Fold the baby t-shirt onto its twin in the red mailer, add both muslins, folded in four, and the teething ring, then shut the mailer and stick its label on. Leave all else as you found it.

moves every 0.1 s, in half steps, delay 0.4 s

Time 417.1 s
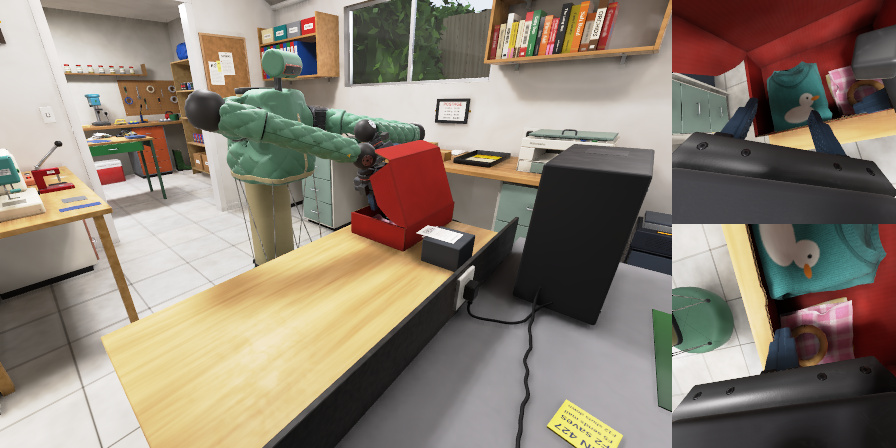C524 R530603521521595522572500431000e401509486 L553578540553577464416541464070e593552664

L502526496502476526500
L502526496501476527500
L504530495501476527500
L503534498502478526500e487536493
L502540499501480524500e488538497
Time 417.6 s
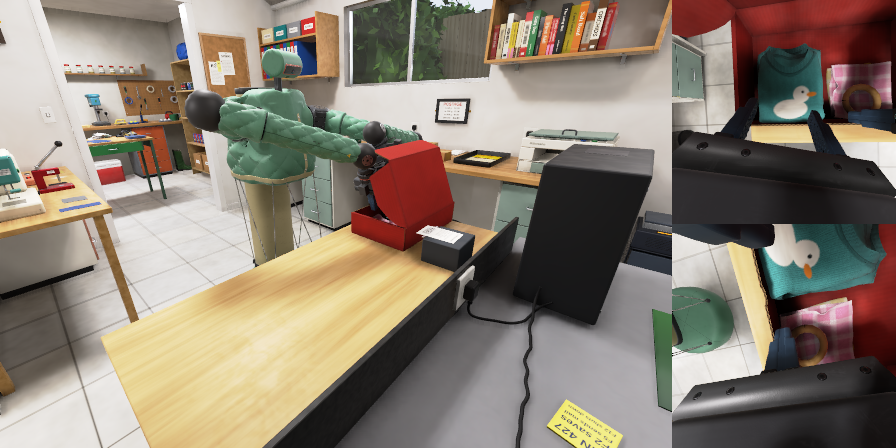C524 R530603521521595522572500431000e401509486 L554586539539589475418521447070e590562662

L500544500501482522500e488538501
L500546503e488536501
L498538504500496503500
L496524505
hold
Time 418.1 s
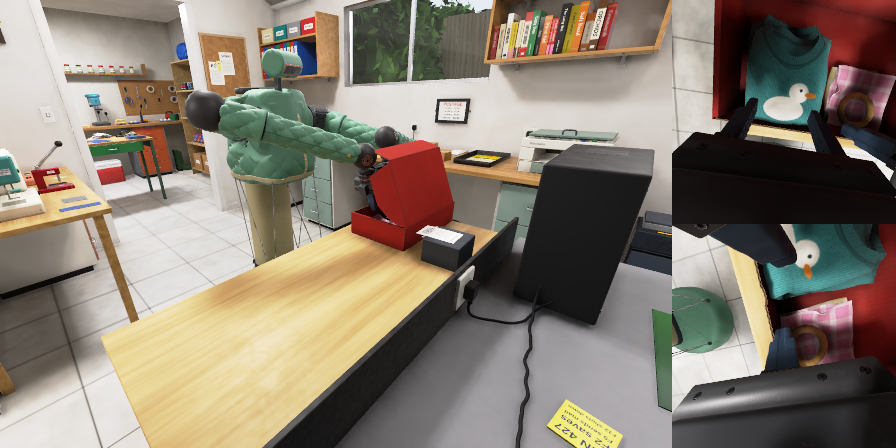C524 R530603521521595522572500431000e401509486 L554595537521596483428504431070e587571661

hold
hold
L501502502
L501506502
L501512502
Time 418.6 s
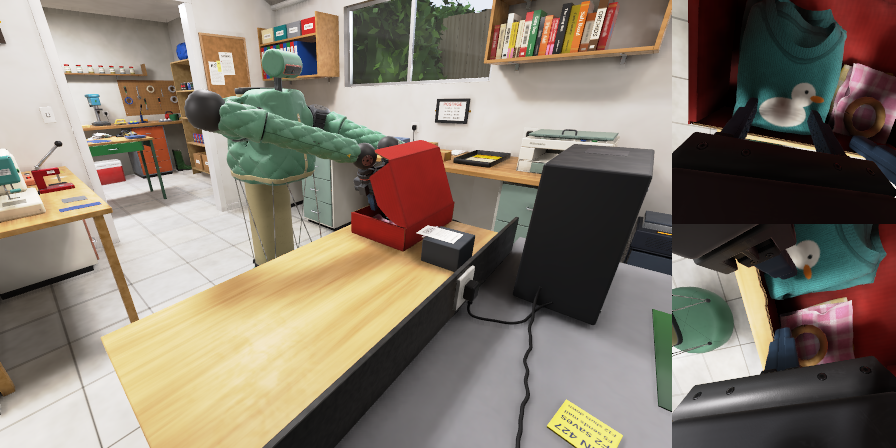C524 R530603521521595522572500431000e401509486 L554604538517597485431500427070e586577662

L501516502
L501518502
L501518502
L501518502
L501520502
L500518503
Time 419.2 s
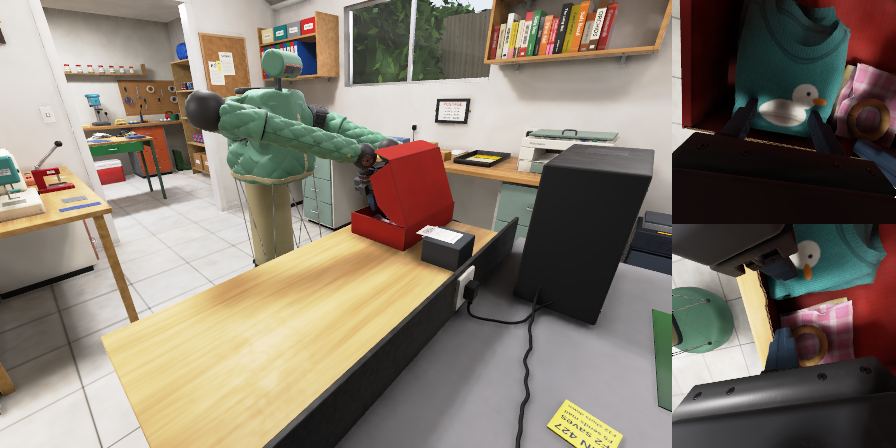C524 R530603521521595522572500431000e401509486 L554606537516597485431500427070e586578663

L500518503
hold
L501518502
hold
hold
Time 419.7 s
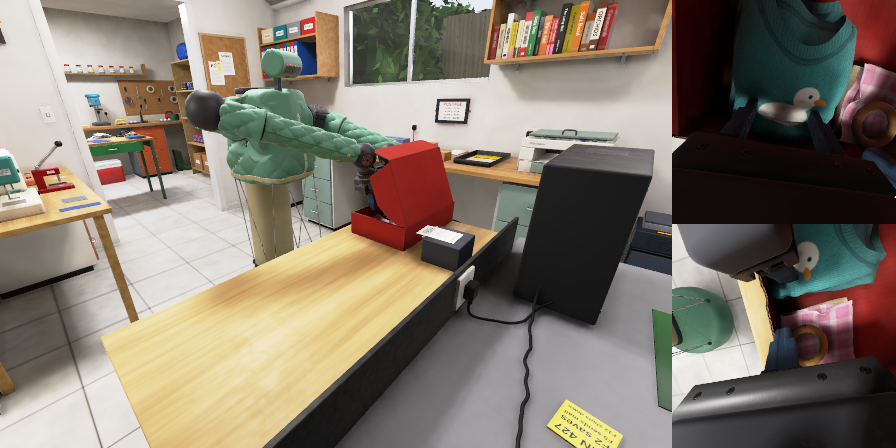C524 R530603521522595522572500431000e401509486 L555610537517597484431500427070e585580663

hold
L500512503
L500508503
L500504503
L500500503
L500500503
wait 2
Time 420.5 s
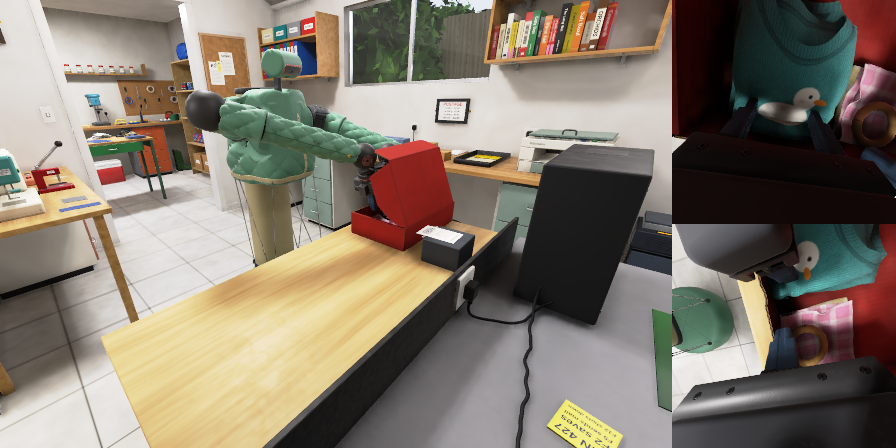C524 R530603521521595522572500431000e401510486 L555610537517597485431500427070e585580663

hold
L502502499
L503502498
L505502496
L508502497
L508502497
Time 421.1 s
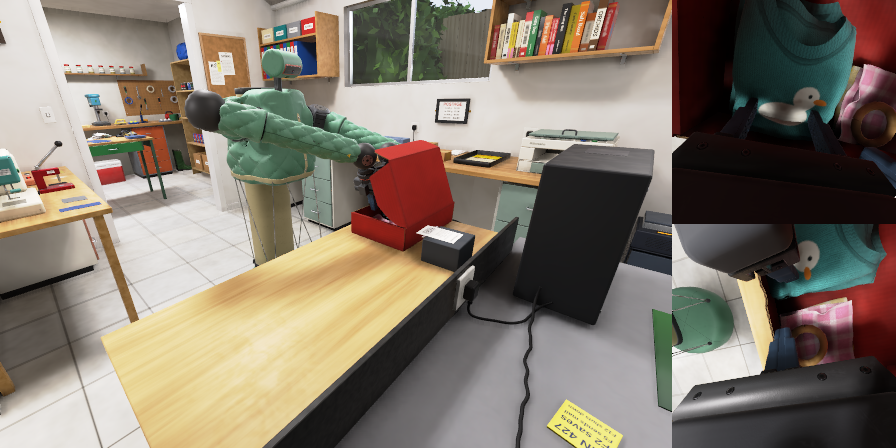C524 R530603521521595522572500431000e401509486 L555609537517597485431500427070e585580663

L505502496
L503502498
hold
hold
hold
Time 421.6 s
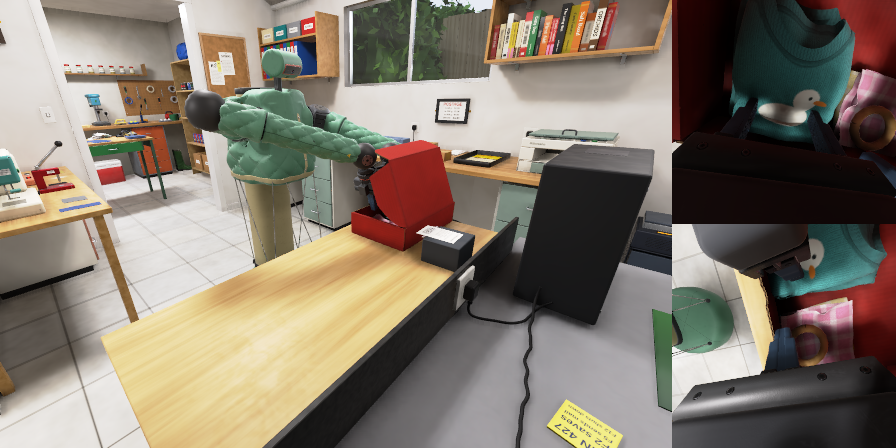C524 R530603521521595522572500431000e401509486 L556609536516597485431500427070e585579662

hold
L503502500
L504502499
L505500496
L505500496
L505502496
L505502496
L505502496
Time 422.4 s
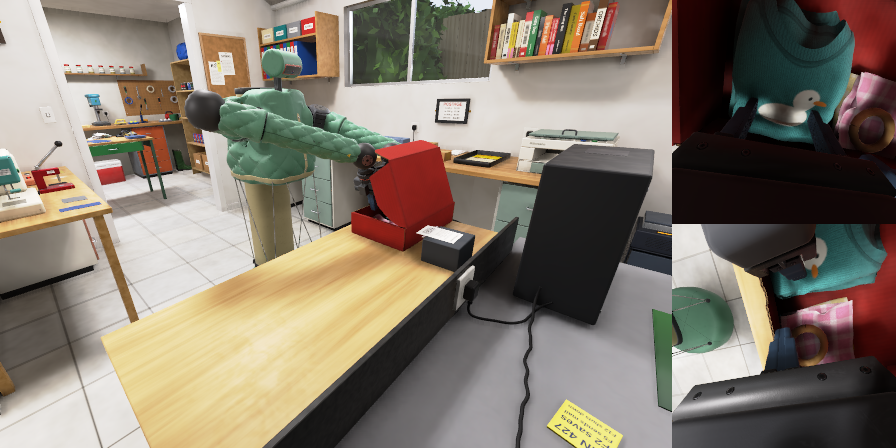C524 R530603521521595522572500431000e401509486 L557609535516597485431500427070e585579662

hold
L503500500
hold
hold
hold
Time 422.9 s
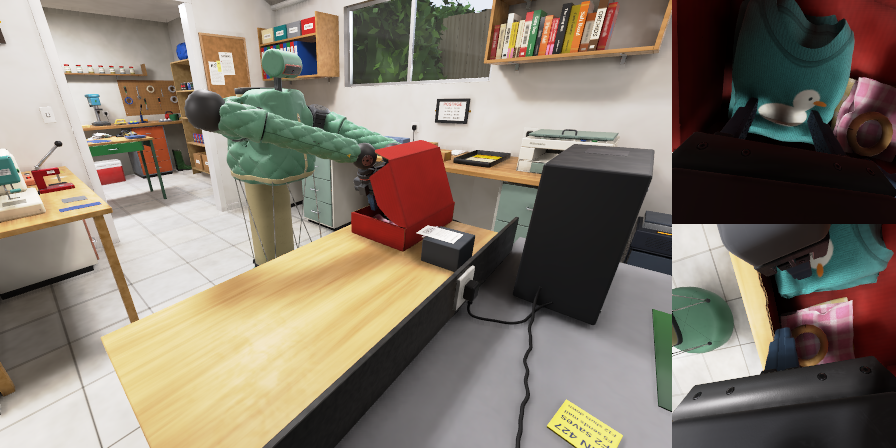C524 R530603521521595522572500431000e401509486 L558610534516597485431500427070e585579661

hold
R501496502497500500500 L501494502
R500494500 L501486502e500492493
R499492496494500499500 L498476501e501488492
R500492490493500500500 L497470502
R499492486490500500500 L496474505
R498494481487500500500 L495478506
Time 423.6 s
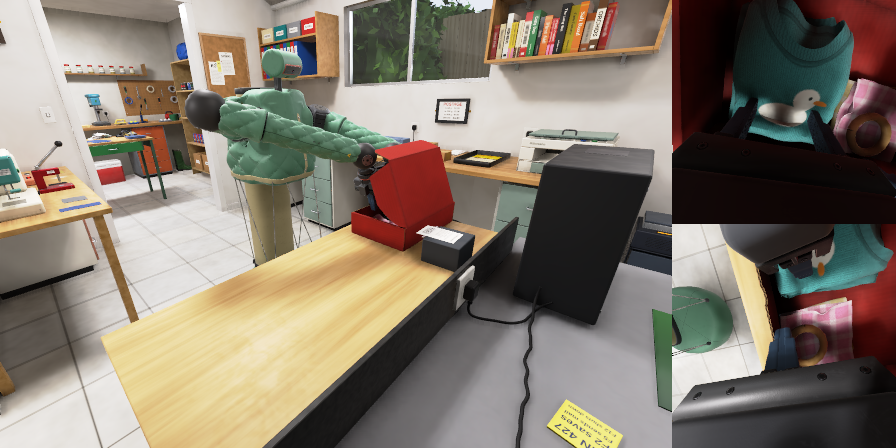C524 R531603521522595521572499431000e401509486 L559609534516597485431500427070e585579661

R495498476484500499500 L490484510
R494500472484500499500 L485486514
R493502470484502499500 L483490518
R493504475484502499500 L482492519
R493510480487500500500 L481496522
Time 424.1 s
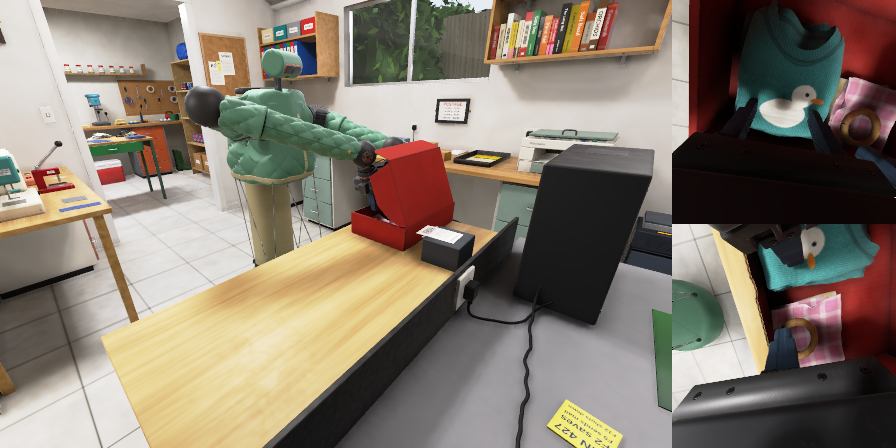C524 R530602516522597514572493431000e401507487 L558603534517597485431500427070e586576661

R492514483490500500500e517502502 L481498522
R495516486493502500500 L483500518
R497512492494502499500 L485498514
L493498510
R498500501
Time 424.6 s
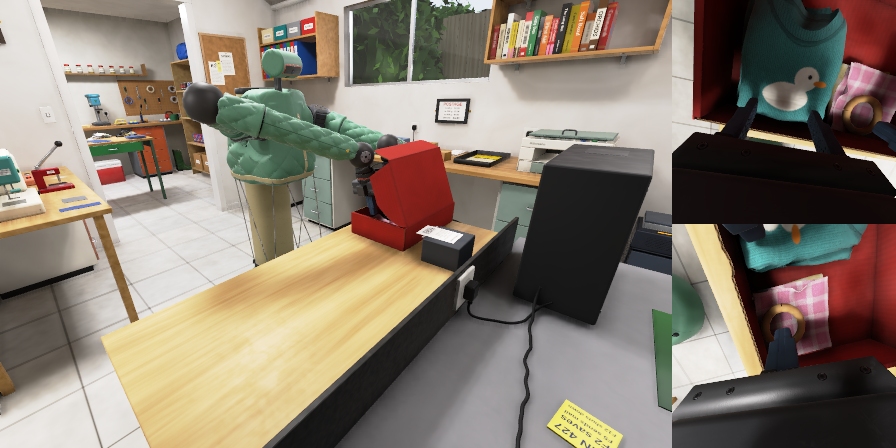C524 R528604509522597501572485432000e400504487 L553602539517597485431500427070e586576662

hold
hold
hold
hold
R500500503
R500504503
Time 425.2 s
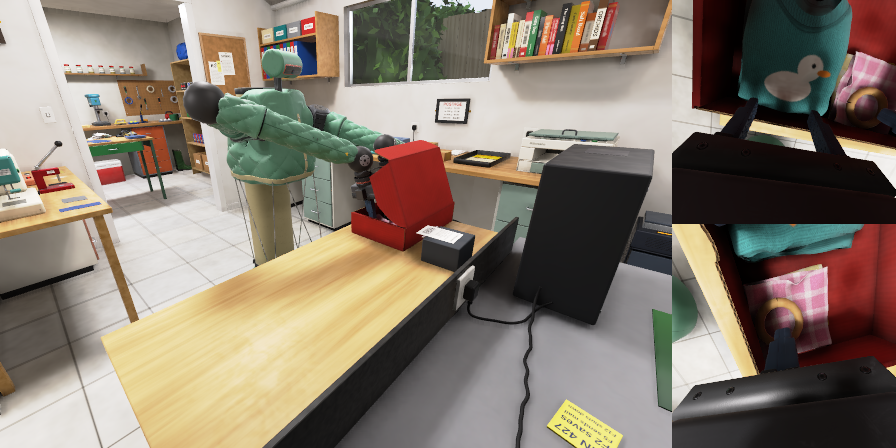C524 R528607508522597498571482432000e400504487 L551602541517597485431500427070e586577664

R498510501 L498496504
R498512501
R500514503
R500512503
R500510503
R500506503
hold
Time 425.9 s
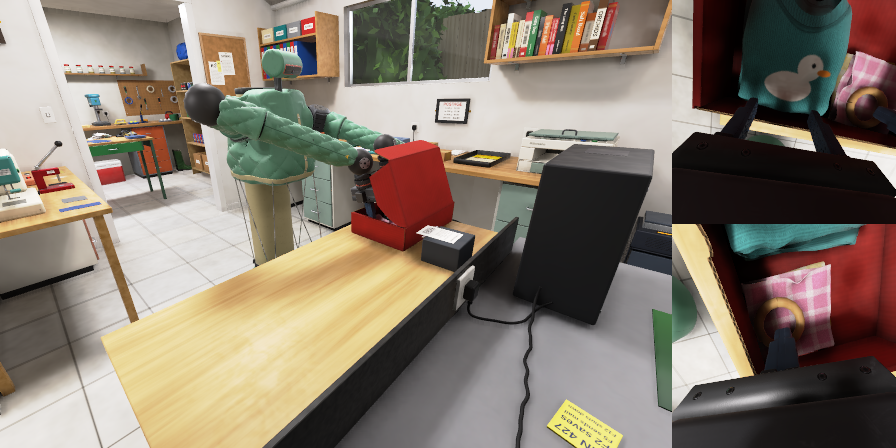C524 R528610507522597498571482432000e401505487 L551602541517597485431500427070e586577664

R500498503
hold
hold
R500502503
R500508503
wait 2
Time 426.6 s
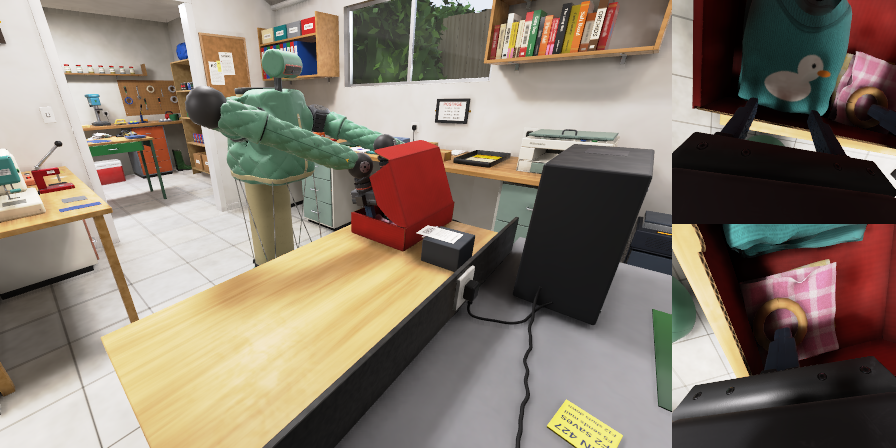C524 R528612507522597498571482432000e401507487 L551602541517597485431500427070e586577664

hold
R500502503
R500506503
R500506503
hold
hold
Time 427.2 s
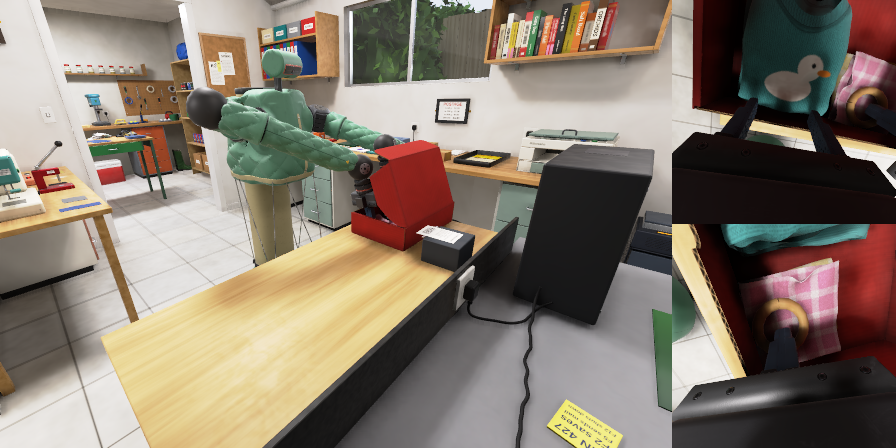C524 R528614507522597498571482432000e402508487 L551602541517597485431500427070e586577664

hold
R498500501
R498504501
Re518508501
hold
L498498504
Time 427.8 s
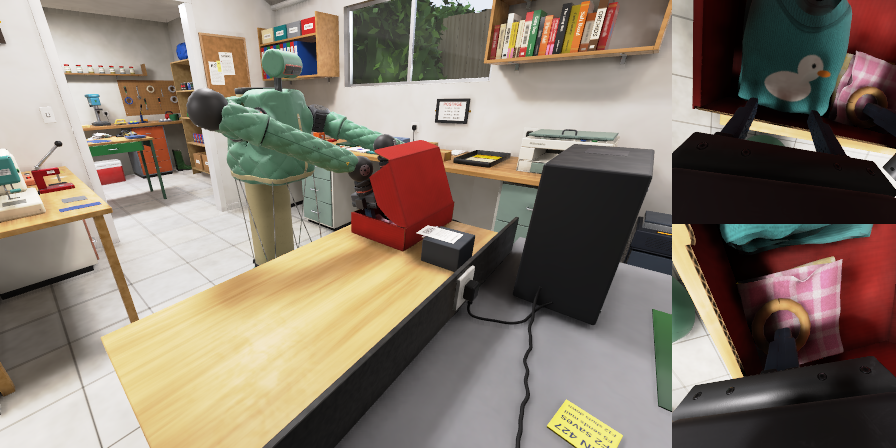C524 R528615508522597498571482432000e402508486 L551602541517597485431500427070e586577664

hold
hold
hold
hold
hold
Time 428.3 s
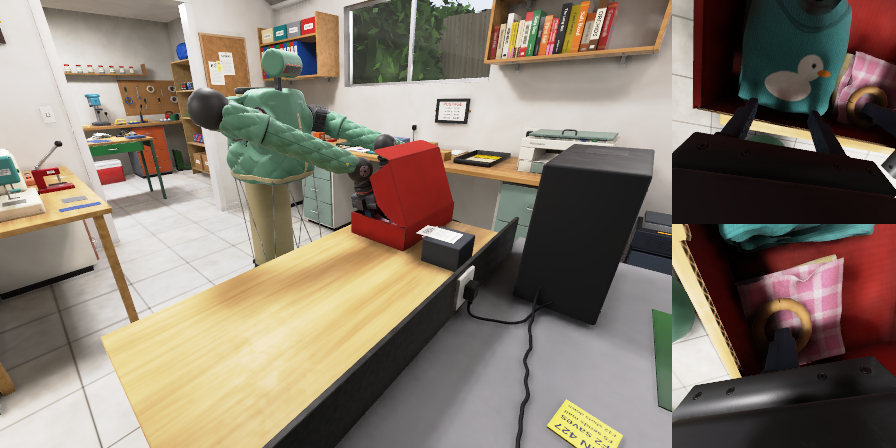C524 R528616507522597498571482432000e402508487 L551602541517597485431500427070e586577664

hold
R501498502
R504498499
R506498498
R508498497
R508498494
R508498494
R506496495
R504496499
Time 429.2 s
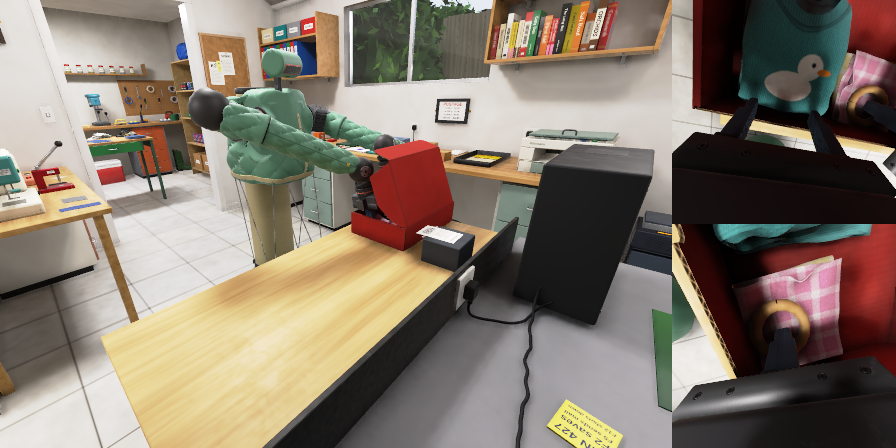C524 R529616507522597498571483432000e403508487 L551602541517597485431500428070e586577664

R503498500
hold
hold
hold
hold
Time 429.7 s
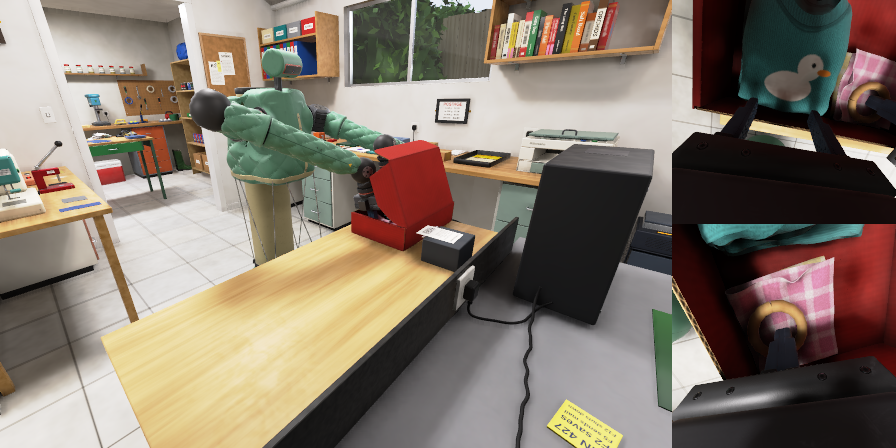C524 R530616505522597498571483432000e404509487 L551602541517597485431500427070e586577664

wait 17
R501498502
R503500500
R504500499
R506500495
R508500494
R508498494
R506500495
R506500495
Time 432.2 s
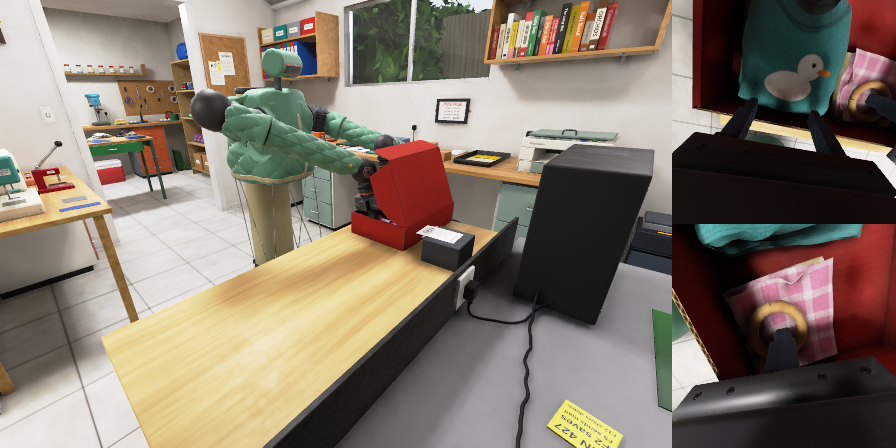C524 R531616505522597498571483432000e405509487 L551602541517597485431500428070e586577664

R505498496
R506500498
hold
hold
hold
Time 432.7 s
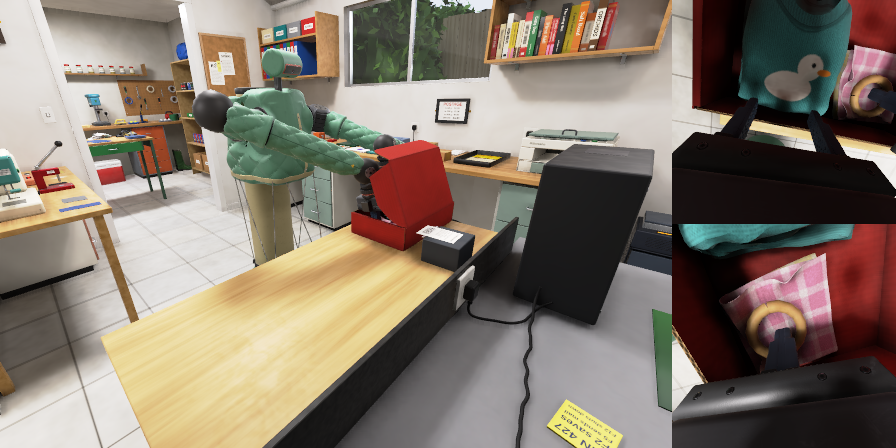C524 R533616503522597498571483432000e406510487 L551602541517597485431500427070e586577664

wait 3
R498486501499502496500e503502500 L504488502496500505500
R498472501500506490500e489498499 L510480503493502508500
R498456504501510482500e472496496 L515472506489504509500
R496446508503512478500e461498495 L516468508487504510500
R490442507507516480500e459498496 L517468512487504513500
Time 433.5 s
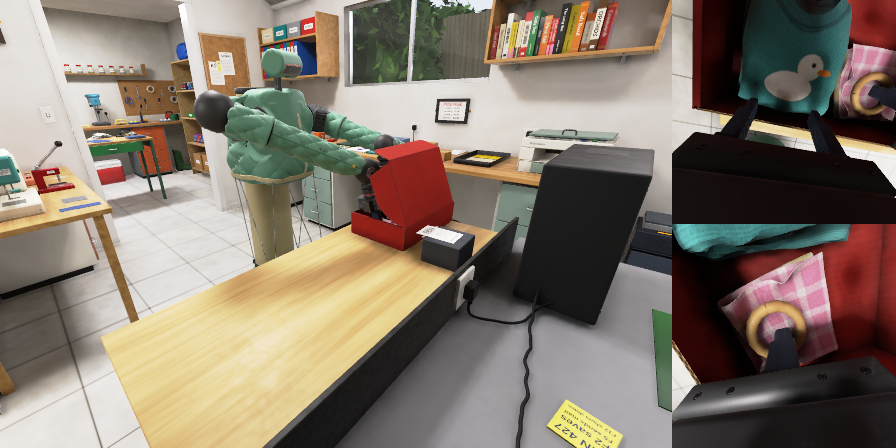C524 R534616502522597498571482432000e406510487 L551602541517597485431500427070e586577664

R489446509514520482500 L517472515489504511500
R484450509519522485500 L516476518489504511500
R479456509520522487500 L517476519490502510500
R472458509520522487500 L516478521490502510500
R467460510520522487500 L516480521489502509500
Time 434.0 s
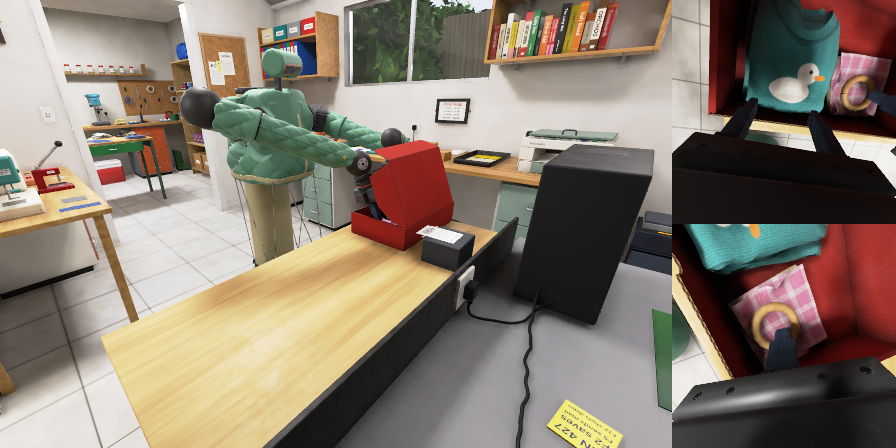C524 R533606503536593498561474425000e396507486 L554596542508597476430488430070e588578670

R470468510517518489500 L513486520490502507500e504504532
R477478510511514491500 L509490516494502505500
R489488509506508495500 L506494511
hold
hold
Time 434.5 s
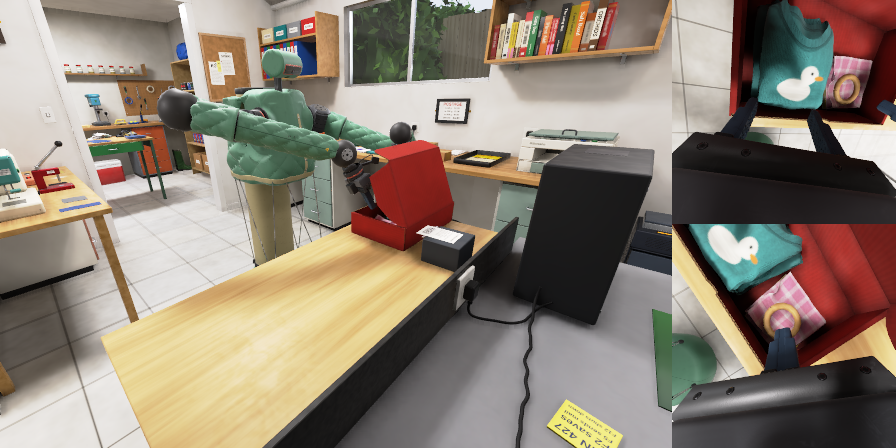C524 R527595505548588505542482411000e380509485 L559591546498594467430475434070e590580680

hold
R491492494504504502540 L509492511500500503494
R482486486511508504540 L516488521500500507500
R473480478516514505540e483506501 L527484532500498510500
R467476470522520506540e478508501 L536480538501498512500
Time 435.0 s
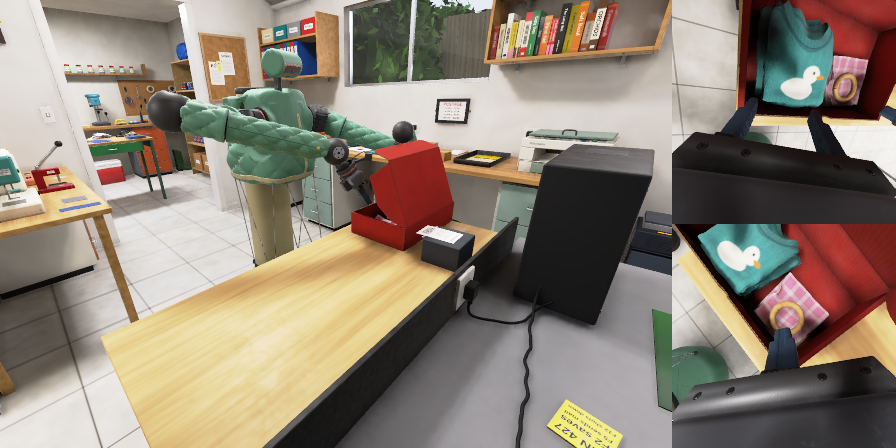C524 R524592506552585507535486407000e374510485 L560590548496593464430472435070e591579684

R464474467526522508524e476510501 L540480540501498512500
R466476468526522508500e478510501 L539480538500498513500
R467476470524522509500 L538480536500498513500
R471476472524520509500 L538480534501498512500
R472476473524520509500 L535480529501498512500
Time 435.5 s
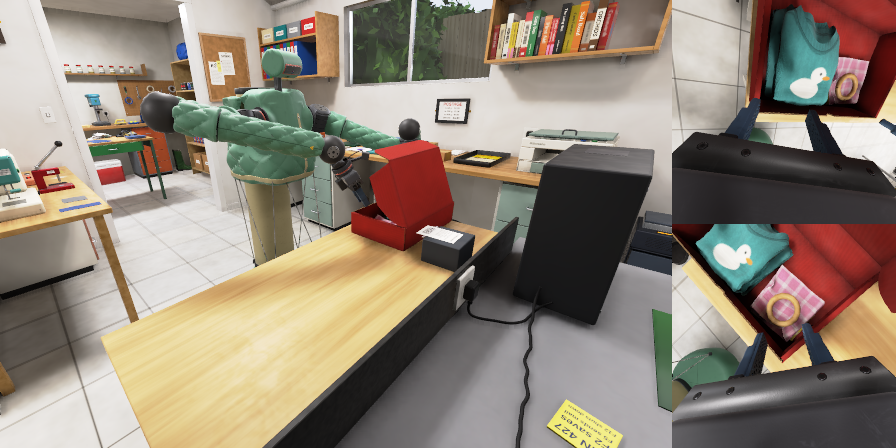C524 R518589501550586512526498403059e368510486 L565587554490593465432468434064e592579690

R473478475524522509500 L532480526500498513500
R477476480526522508500 L530480523500498513500
R481476482526522508500e497502500 L526478521503498513500
R483476485523520510500 L521478514504498512500
R486474485521520514500 L521478511505496514500
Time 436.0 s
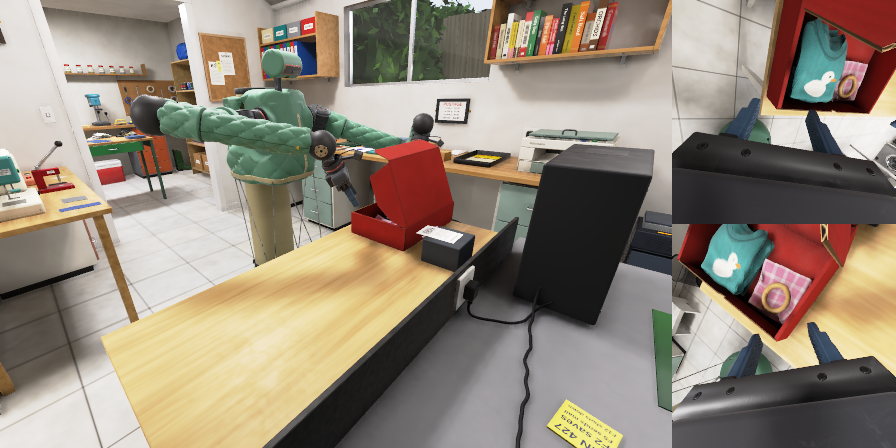C524 R510583492547586522506522403063e360512487 L575583562480592465437461433064e594578699

R490476487519520518500 L520480507507494512500
R495476484517520522500 L521478504508492514500
R499474483517520522500 L521476501510492513500
R503472480517518522500e549480495 L524476502510492513500
R503474478517518522500e552480496 L524474499510492513500
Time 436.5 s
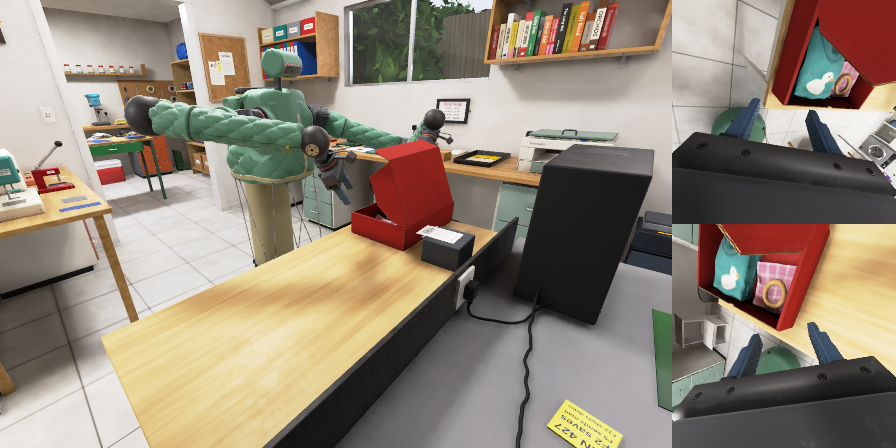C524 R505578487544584532484543411063e356512488 L582578566470589467444455430064e594576701

R506472475517520522500e555480496 L526474498511492514500
R509474476517520522500 L525476496510492513500
R512474476517518522500 L525476493510492513500
R513476475517518522500 L527476492510492513500
R515476473517518522500 L526478491508492514500
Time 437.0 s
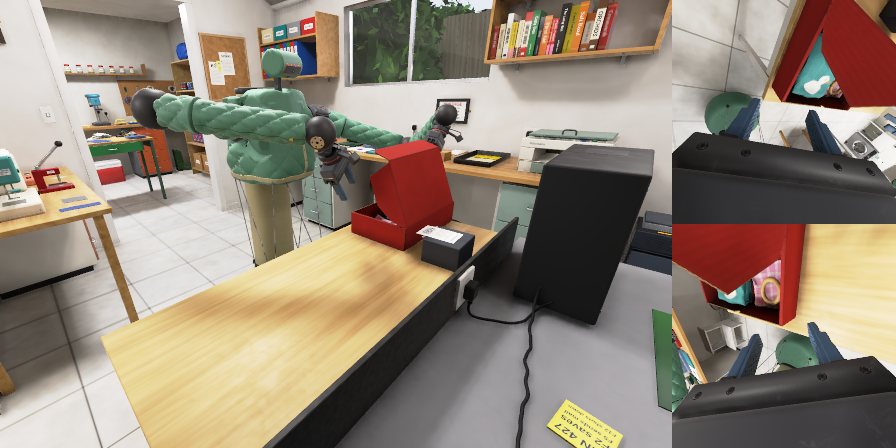C524 R505572481534586539460551424063e363507487 L588572566462588472455456423064e595573697

R518478474517518522500 L526480491510492513500
R521478474517520522500 L526480488510492513500e504466462
R521482474517520522500 L526482485510492513500e507452467
R520484477517518522500e575522496 L527482487510492513500e503464465
R523486477517518522500e578530496 L526486485510492513500e498478454
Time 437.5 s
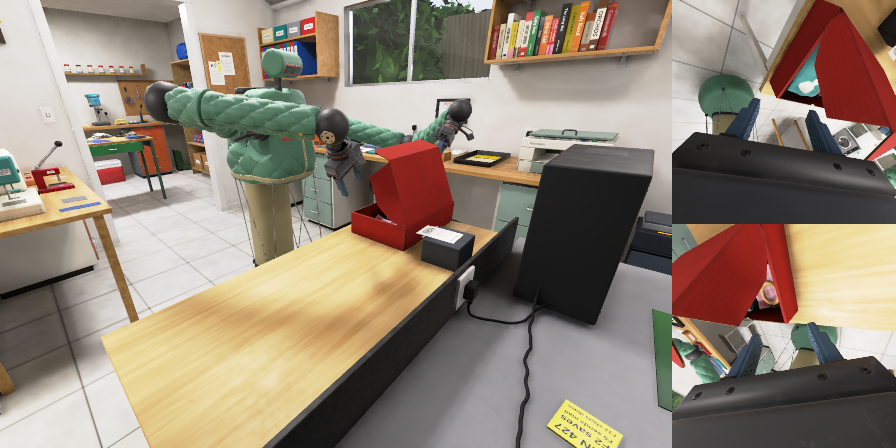C524 R508567473524584548438552441063e374504487 L595567563453585477466458416064e595569690

R525490476517520522500e579534498 L524490479508492514500e496474452
R534490482517520522500e586534500 L520490470509492516500e496464445
R544492489517520522500 L517492459513490517500e488470429
R560492499516520521500 L510492444513488517500e480482407
R570494509514520522500 L499496433513488517500e474484397
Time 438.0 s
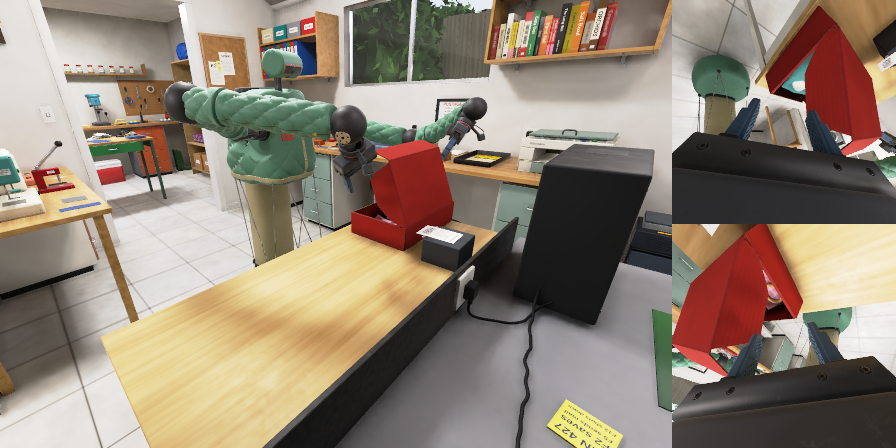C524 R514563466516580558419545461063e388505486 L602563559444581481477463410064e597561683

R565496526512516519500e600540512 L481498436511490514500
R555498539511512514500e579546510 L466500446509492511500
R538504544506508508500 L460502460
R524504542 L463504475
R513500530 L476502488500500500500
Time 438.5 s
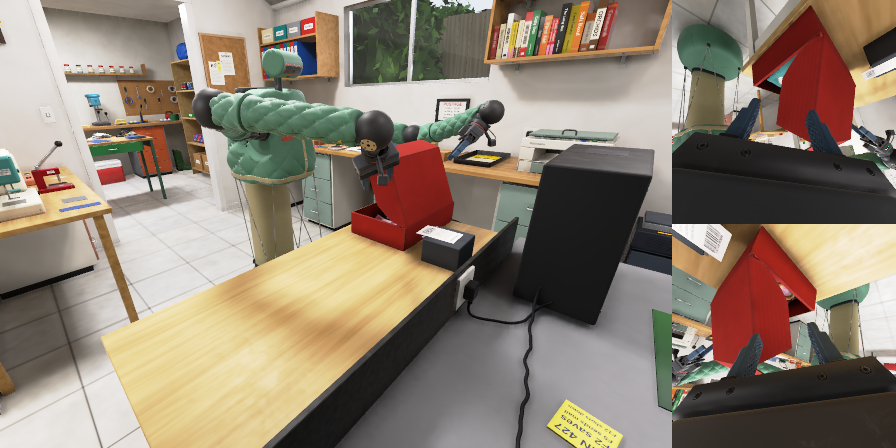C524 R527562463513573567407531483063e408508487 L606562546434573485490471405064e594554668

R504498512
hold
hold
R499498508 L495498504
R498498514e521526501 L488500504
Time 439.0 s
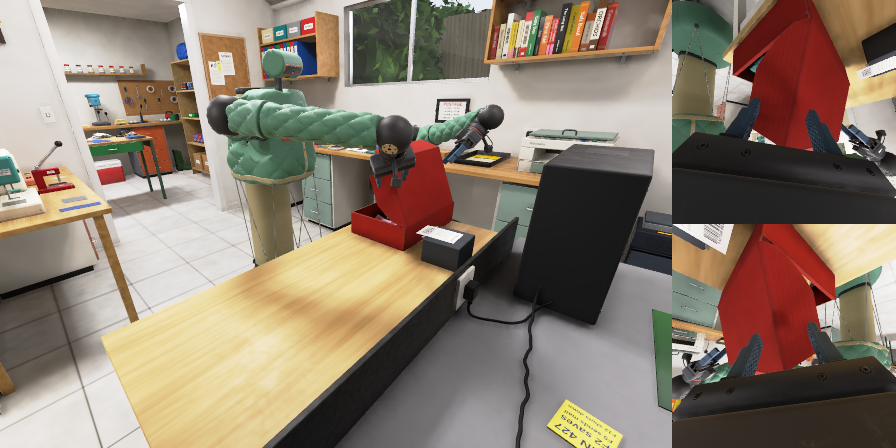C524 R537563472512570570404525490063e414513488 L597563535430570485495475403064e591554659

R499500521e520530500 L481502505
R498504524e520528500 L477502503
R501504527e523524500 L477502500
R502502526 L478502497
R507500525 L478502494
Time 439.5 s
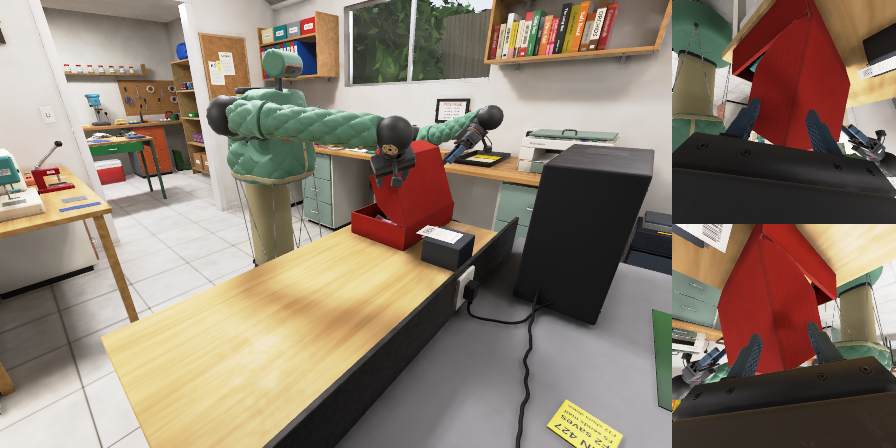C524 R537563473512570570404525490063e414514488 L597564535430570486495475403064e591555659

R508500527499500498500 L474502492497500500500
R509500528500498497500 L474500492
R507502530502498496500 L475502494496500501500
R501504524501498494500 L480504500493502500500
R493508518501498492500 L483508508491504502500
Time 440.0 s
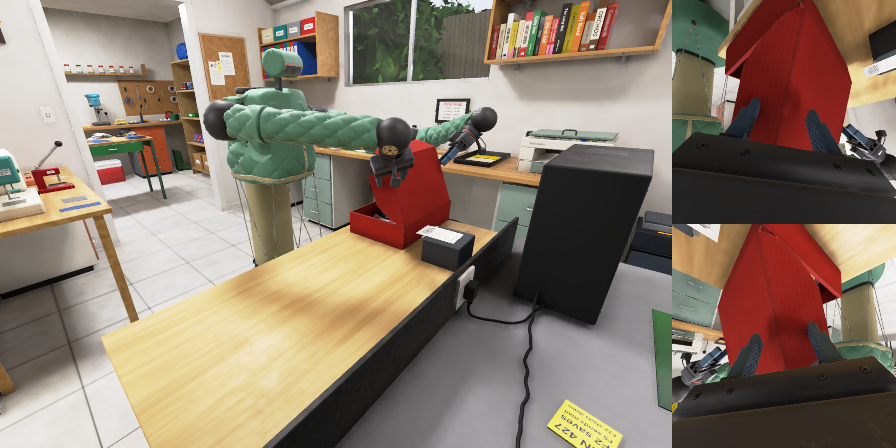C524 R537565478512570570404525490064e412516487 L591565534430570486495475403064e591557660

R488510517501496489500 L484510515488504501500
R485514519500496487500e495522496 L482512516488504501500
R485514519500496487500e498516497 L483514518488504501500
R486512518500496490500e499518498 L484512515487504500500
R488512514500496490500 L487512515489506499500
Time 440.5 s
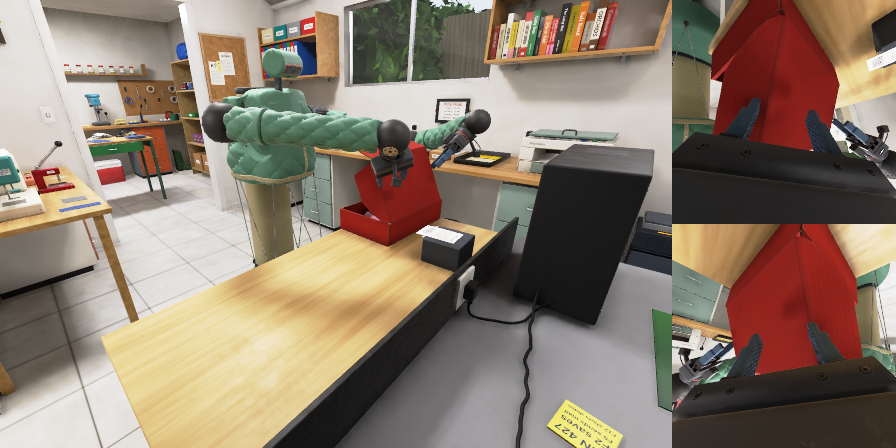C524 R538566484513570571405530489063e410518486 L586567533430570483493471405064e590560661

R488514514500494490500 L487514513490506500500
R490512513500496490500 L490512510493504500500
R493508510500498493500 L492508509493502500500
R495502506
hold
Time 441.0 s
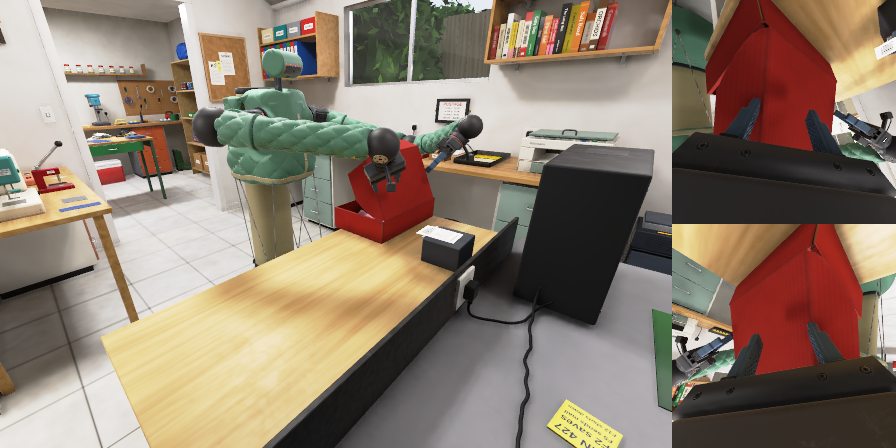C524 R535570488517568571409539485063e403521485 L581571537429568479489461409064e591567667

L500496503
hold
R500496503500500500540 L500498503500500500540
R496496501500500503540 L502496506503502500540
R492494499500500507538 L504494509507502500540
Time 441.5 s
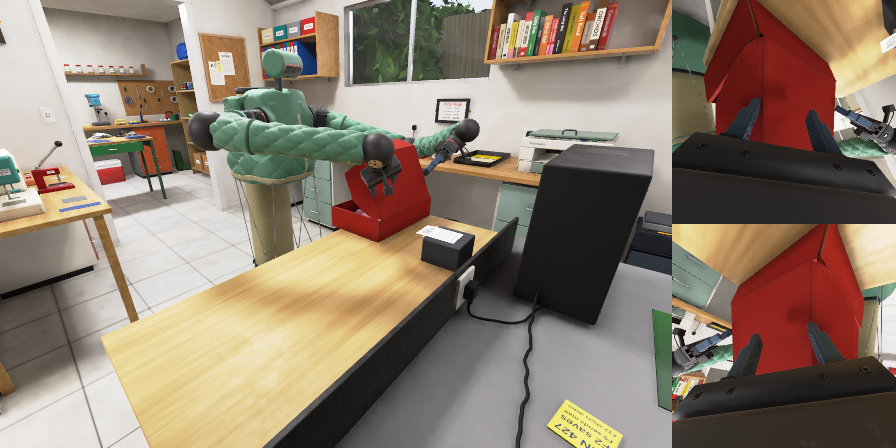C524 R533573489519567572412543483063e400523484 L580573538429566478488456411064e591570670

R485492497500500513500 L505492514513502500540
R479490496501500517500 L505492516518504501500
R476490495500500520500 L506490518518504501500
R476488498499500518500 L505488519517504499500
R478488501499500516500 L503488520514502499500
R478486504499500511500 L500488520512502499500
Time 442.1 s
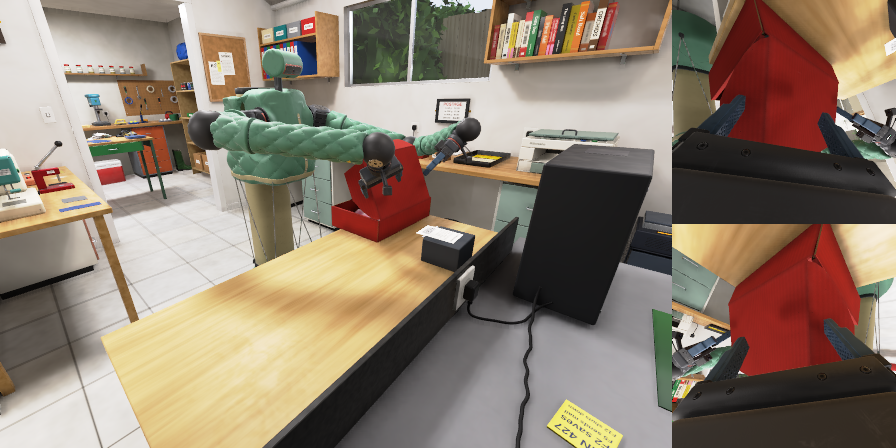C524 R532572488516568572410539483110e401522484 L581572539428567482487461409104e591568669

R476486505496500505500 L498486524
R473484508496500501500e497494500 L495484526502500496500
R473484511494502499500e490488500 L492484529499498496500
R474482512494502499500e490492500 L489482531498498494500
R474482512494502499500 L487484530e507494515
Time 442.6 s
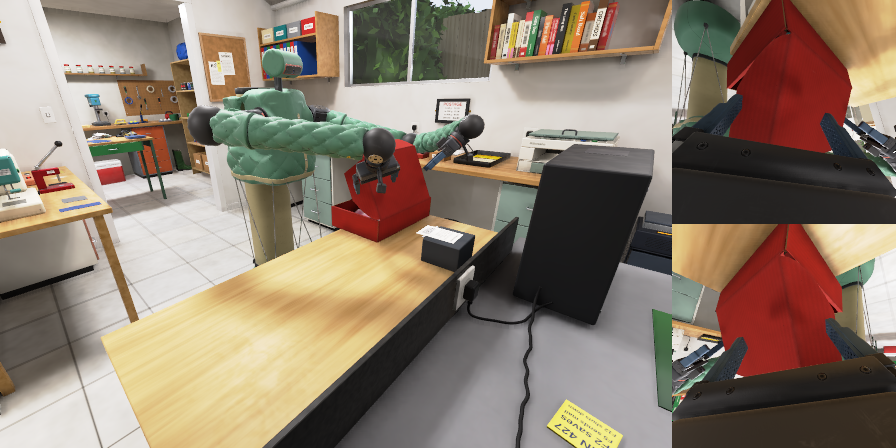C524 R526570487506569572405526483110e401519485 L582570543428569494484475405110e591564667

R475484517496500501500 L485482527499500496500e504494512
R480482520497500500500 L484484522e502496506
R483484521 L480486520e500502500
R487486525 L478486517500500500500
R488486527 L475486514
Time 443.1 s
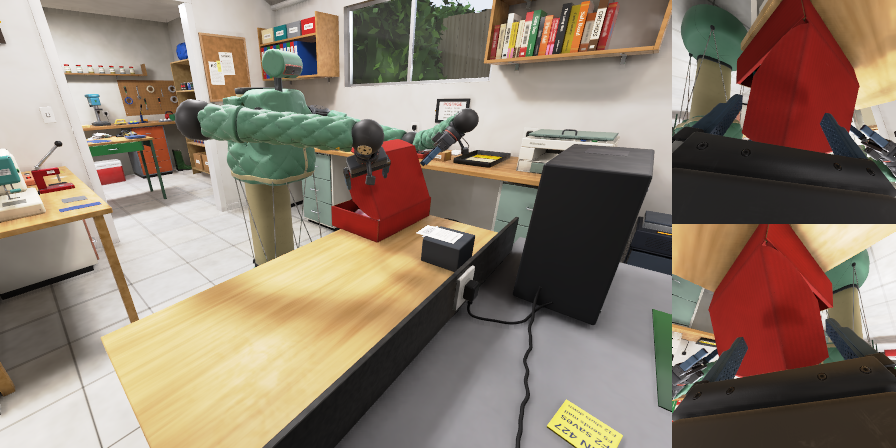C524 R519567489507572569405525483110e392515484 L579567550431572493484475404110e594563674

R491488524 L479488511
R493490520 L483490508
L491494504
hold
hold
